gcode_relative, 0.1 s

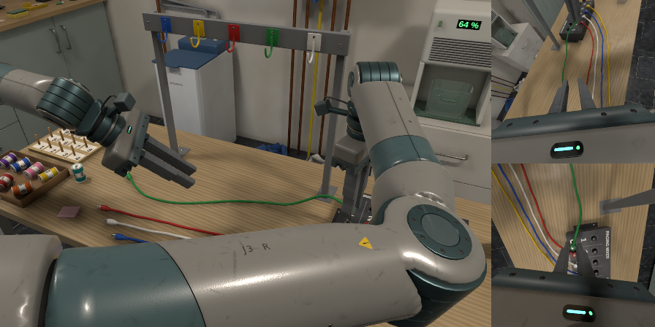R 683 -446 897, 0 0 -100, 96 -30 0, 17. L 571 -134 951, 43 -56 -71, -88 -43 -20, 24. Camera 75 -521 1411, 73 37 -58, 44 -90 -3

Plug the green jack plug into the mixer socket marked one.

T1 G91 G1 X-0.5 Y-0.1 Z-0.7 A-0.1 B-0.3 C0.0 S0.0
